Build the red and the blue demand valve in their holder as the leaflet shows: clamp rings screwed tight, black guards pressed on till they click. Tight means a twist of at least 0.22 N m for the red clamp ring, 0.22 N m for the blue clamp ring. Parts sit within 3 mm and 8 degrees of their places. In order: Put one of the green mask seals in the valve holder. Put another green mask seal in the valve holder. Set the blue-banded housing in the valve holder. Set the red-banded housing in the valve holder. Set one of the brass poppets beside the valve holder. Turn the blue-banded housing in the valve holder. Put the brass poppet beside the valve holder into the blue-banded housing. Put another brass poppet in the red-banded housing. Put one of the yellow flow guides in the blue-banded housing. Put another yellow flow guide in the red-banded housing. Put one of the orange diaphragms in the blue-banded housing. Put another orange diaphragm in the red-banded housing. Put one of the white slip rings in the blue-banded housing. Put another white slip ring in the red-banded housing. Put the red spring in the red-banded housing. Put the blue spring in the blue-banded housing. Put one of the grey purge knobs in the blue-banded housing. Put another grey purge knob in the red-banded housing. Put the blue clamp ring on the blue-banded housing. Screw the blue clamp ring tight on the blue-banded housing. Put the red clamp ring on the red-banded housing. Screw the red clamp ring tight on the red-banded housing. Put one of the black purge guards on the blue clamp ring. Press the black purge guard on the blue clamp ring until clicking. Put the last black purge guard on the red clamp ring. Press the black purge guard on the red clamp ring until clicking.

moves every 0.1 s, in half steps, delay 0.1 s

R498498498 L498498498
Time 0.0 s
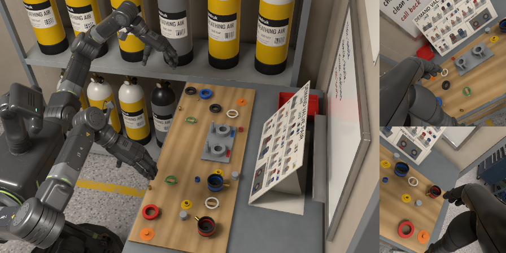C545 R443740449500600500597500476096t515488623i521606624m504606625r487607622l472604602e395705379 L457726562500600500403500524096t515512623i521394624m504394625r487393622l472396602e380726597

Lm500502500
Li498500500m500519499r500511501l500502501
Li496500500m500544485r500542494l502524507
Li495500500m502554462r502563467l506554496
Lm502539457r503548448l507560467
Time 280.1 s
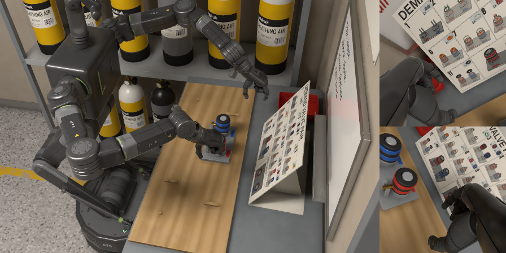C545 R501768485498600499593502537037t515511624i515582625m506543574r490540566l478539560e410718441 L550767556499600501403498523036t515488624i515418625m506456574r490460566l479461559e484710629

hold
hold
hold
hold
hold
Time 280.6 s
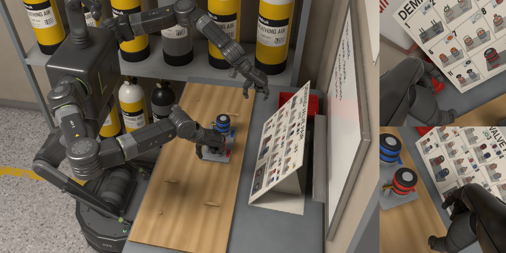C545 R501768485498600499593502537037t515511624i515582625m506543574r490540566l478539560e410718441 L550767556499600501403498523036t515488624i515418625m506456574r490460566l479461559e484710629

done
